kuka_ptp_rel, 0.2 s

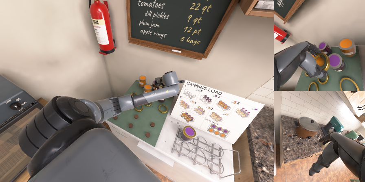R joints 75 134 -76 115 -90 57 -140, 429 -499 443, 2 -1 -100, 82 -57 2, 96, tips 17 -13 122, 29 106 123, 6 107 125, -18 107 121. L joints 28 27 -32 86 0 -93 84, 628 261 166, -1 1 -100, -61 -79 0, 66, tips 17 -6 124, 27 -88 125, 6 -88 124, -14 -43 57. Torso joints 838. Base. Camera 109 51 740, 51 43 -75, 65 -76 0

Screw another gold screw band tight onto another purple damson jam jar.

R: PTP_REL {A1 0.02, A2 0.08, A3 0.02, A4 0.07, A5 0.01, A6 0.01, A7 0.01}
L: PTP_REL {A1 0.83, A2 -0.65, A3 -0.41, A4 -1.80, A5 -0.08, A6 0.78, A7 0.29}
L: GRIP(51.4)
